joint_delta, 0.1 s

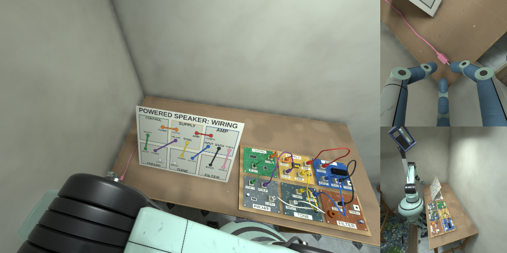R joints -88 57 91 -58 44 -51, 132 565 54, 53 5 -85, -84 -8 -53, 26, tips 0 -21 147, 18 10 146, -19 10 146. Torso joints 316. Base. Camera 37 224 754, 53 11 -84, 20 -98 0

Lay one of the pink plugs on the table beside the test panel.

R501500503497498504499t500500500i500500500m500500500 B500500500
